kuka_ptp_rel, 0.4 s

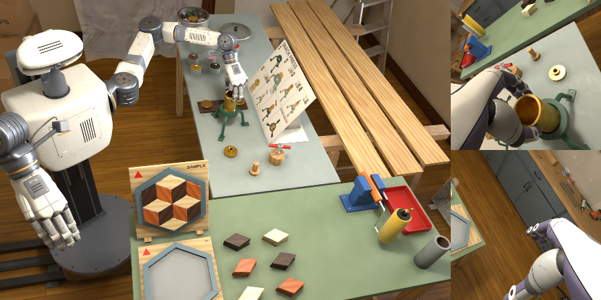R joints 133 42 -87 85 -86 97 -136, 538 -218 1281, 0 0 -100, 100 0 0, 96, tips 15 -12 123, 21 106 124, 4 106 125, -13 107 122, -28 104 102. L joints 81 131 -77 100 124 -69 -48, 226 634 987, 0 0 -100, -97 24 0, 46, tips 15 -13 124, 24 -75 126, 7 -75 125, -10 -43 56, -22 -42 51. Torso joints 615. Base. Camera 1053 -301 2032, -44 50 -75, 68 73 9

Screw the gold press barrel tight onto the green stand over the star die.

R: PTP_REL {A1 0.06, A2 0.04, A3 0.03, A4 0.11, A5 0.03, A6 0.05, A7 0.08}
L: PTP_REL {A1 1.36, A2 -14.69, A3 1.25, A4 -16.90, A5 4.28, A6 -30.81, A7 -40.56}
L: GRIP(31.6)
L: SET_thumb({thumb_x 0.6, thumb_y 7.2, thumb_z 1.7})
L: SET_index({index_x 0.5, index_y -4.9, index_z 0.2})
L: SET_middle({middle_x 0.1, middle_y -4.3, middle_z 1.1})
